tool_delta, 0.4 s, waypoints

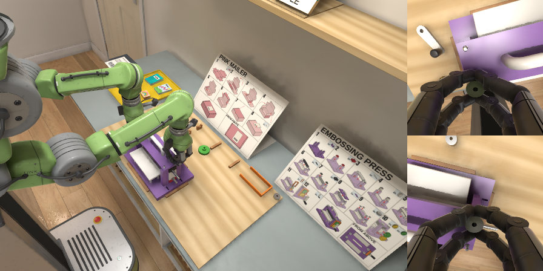R -26 741 552, -1 100 1, 81 2 -59, 0, tips 19 -7 146, 18 5 146, -18 5 146, -18 -6 146. L -189 742 667, 0 100 0, 40 0 -91, 0, tips 19 5 146, 18 -6 146, -18 -5 146, -18 6 146. Base. Camera 895, 7 74 67, 100 -9 0

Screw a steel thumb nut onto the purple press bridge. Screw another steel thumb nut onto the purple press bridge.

R500500502498501567500t500526484i500465475m500464474r500536475 L500500502500500569500t499469477i500544463m500544463r500456463 B500500500
